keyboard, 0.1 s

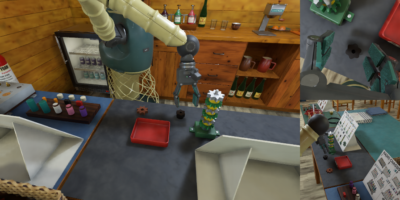R 161 405 529, 5 95 -30, -100 5 -1, 69. Camera 500, 0 60 80, 100 0 0

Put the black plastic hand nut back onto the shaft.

> a4 f4 i4 e2 x1
